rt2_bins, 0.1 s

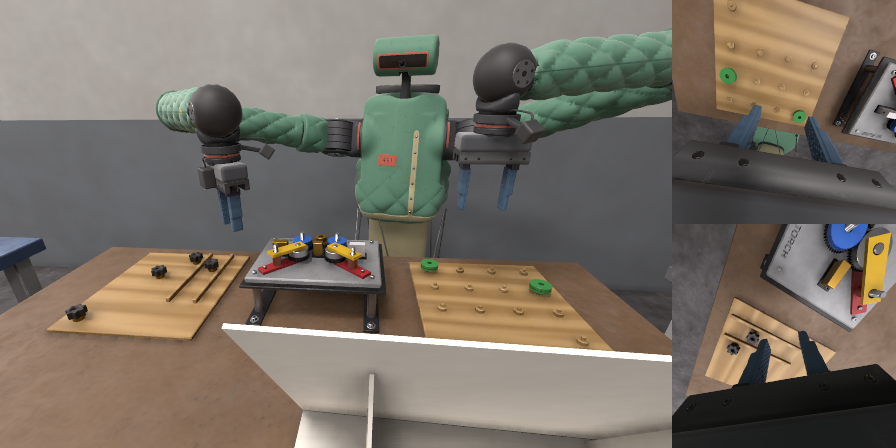R 772 -300 139, 0 0 -100, 63 78 0, 39. L 707 171 189, 0 0 -100, 14 -99 0, 60. Camera 1300 44 376, -90 -22 -38, -23 97 -1

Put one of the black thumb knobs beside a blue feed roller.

0 123 111 118 128 128 128 165 128 128 128 128 128 128 117
